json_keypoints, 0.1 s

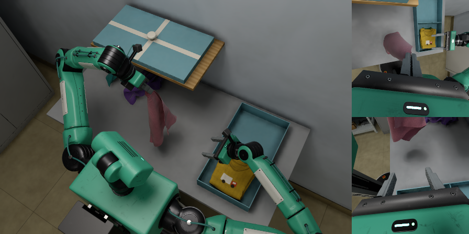R 394 -151 258, 0 79 -61, 100 1 0, 69. L 387 106 506, 25 -37 -90, -26 -92 30, 2. Base. Camera -96 -393 1452, 39 32 -86, 52 -85 -8
{"right": {"points": [394.6, -246.3, 331.2, 349.5, -151.3, 258.2, 438.5, -150.8, 258.1]}, "left": {"points": [356.9, 149.4, 613.1, 384.4, 95.4, 509.0, 390.1, 115.7, 502.3]}, "base": [0.0, 0.0, 0.000]}

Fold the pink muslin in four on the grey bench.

{"right": {"points": [397.7, -242.7, 328.6, 354.0, -145.2, 259.1, 440.0, -144.7, 258.9]}, "left": {"points": [354.5, 146.2, 613.7, 383.2, 93.4, 509.3, 386.1, 112.0, 502.6]}}
